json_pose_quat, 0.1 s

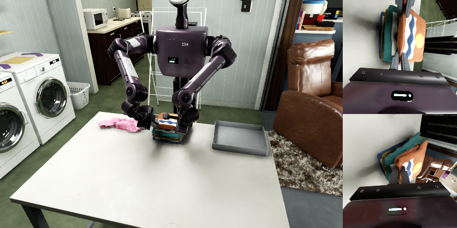R 479 -52 896, -59 35 -73, -77 2 63, 7. L 481 62 895, -60 -34 -73, -78 3 63, 7. Base. Camera 1385 239 1513, -84 -20 -51, -22 98 -1
{"right": {"position": [0.479, -0.052, 0.896], "rotation": [0.118, 0.608, -0.704, -0.348], "gripper": 0.007}, "left": {"position": [0.481, 0.062, 0.895], "rotation": [0.351, 0.688, -0.624, -0.117], "gripper": 0.007}, "base": [0.000, 0.000, 0.000]}

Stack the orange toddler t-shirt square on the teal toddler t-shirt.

{"right": {"position": [0.483, -0.053, 0.895], "rotation": [0.117, 0.604, -0.707, -0.348], "gripper": 0.006}, "left": {"position": [0.486, 0.062, 0.893], "rotation": [0.351, 0.685, -0.627, -0.119], "gripper": 0.006}}
